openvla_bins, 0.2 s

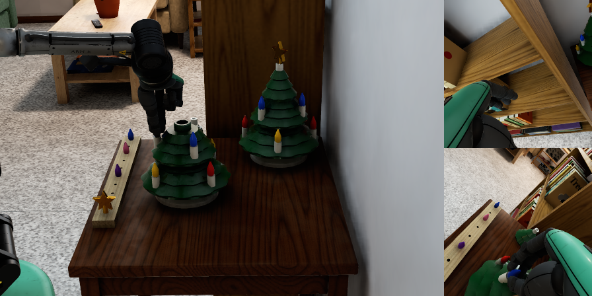R -122 -37 1206, 6 89 46, -2 -46 89, 3, tips 14 39 124, 24 58 126, 6 56 125, -10 42 56, -22 42 50. L -210 -348 1447, 3 91 42, -93 17 -32, 96, tips 15 12 123, 21 -106 124, 4 -106 125, -13 -107 122, -28 -104 102. Camera 605, -3 -91 -42

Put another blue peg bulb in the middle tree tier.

128 128 128 128 128 128 0 128 125 129 128 129 128 128 128 128 128 128 128 128 128 128 128 128 128 128 128 128 255 128 128 128 128 128 128 128 128 128 128 128 128 128 128 128
